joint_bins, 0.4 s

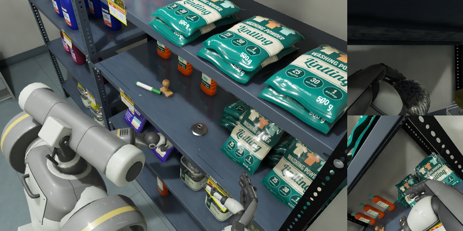R joints 5 59 70 140 -68 61 -87, 464 -271 1190, 25 97 -7, 94 -26 -24, 81, tips 13 -10 103, 18 89 104, 3 90 105, -11 90 102, -24 88 86. L joints 47 31 -40 90 -141 7 -142, 712 65 744, 35 -72 -60, -88 -4 -47, 74, tips 13 3 105, 18 -84 106, 3 -84 105, -10 -80 102, -24 -80 90. Torso joints 145. Camera 174 -446 1741, 43 54 -73, 78 -63 0

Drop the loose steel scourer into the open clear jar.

128 128 128 128 128 128 128 255 128 128 128 128 128 128 128 128 128 128 128 128 128 128 128 134 124 124 118 128 125 126 187 128 128 128 128 128 128 128 128 128 128 128 128 128 128 128 128
